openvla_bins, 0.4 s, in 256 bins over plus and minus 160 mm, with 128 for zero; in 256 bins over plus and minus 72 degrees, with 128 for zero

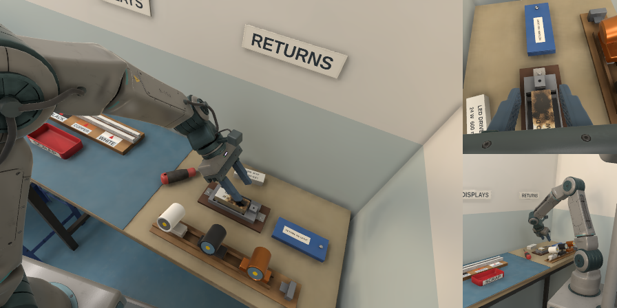R 26 86 633, 53 76 37, -46 62 -63, 47. Camera 1433, 12 -67 -73

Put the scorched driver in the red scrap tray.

121 125 130 128 127 126 109
